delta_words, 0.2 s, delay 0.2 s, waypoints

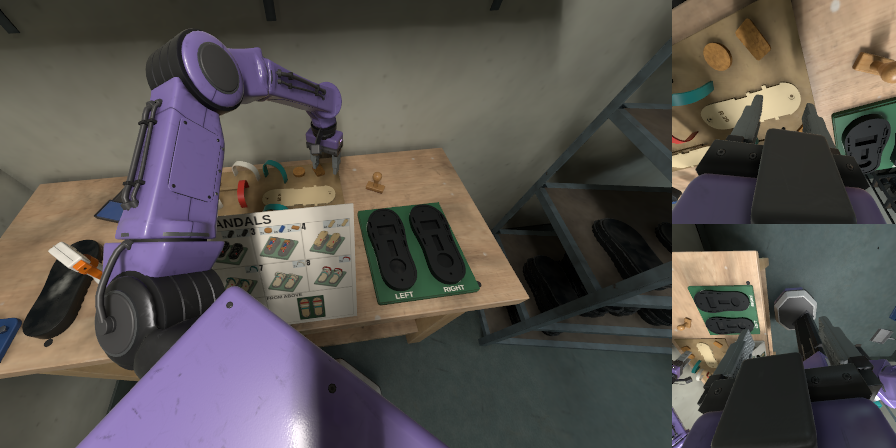R 422 200 89, 0 100 0, 30 0 -95, 94. L -32 539 595, 1 100 0, 92 0 -38, 58. Base. Head 34 55. Camera 649, 0 82 57, 100 0 0

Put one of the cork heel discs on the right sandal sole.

R right 0 L left 90 up 10 away 60 ccw 16 B500500499 E500500
